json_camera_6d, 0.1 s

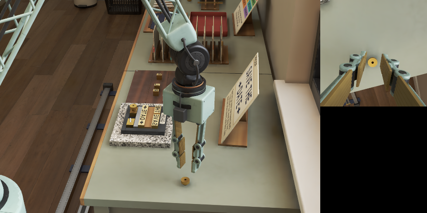R 82 158 1406, 2 86 51, 87 23 -43, 34. Base. Camera 923, -2 -86 -51
{"arm": {"position": [0.082, 0.158, 1.406], "rotation": [0.493, -0.457, 0.740, 0.870, 0.235, -0.434], "gripper": 0.034}, "base": [0.000, 0.000, 0.000]}

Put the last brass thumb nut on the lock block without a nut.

{"arm": {"position": [0.075, 0.180, 1.404], "rotation": [0.494, -0.458, 0.740, 0.869, 0.235, -0.435], "gripper": 0.034}, "base": [0.000, 0.000, 0.000]}
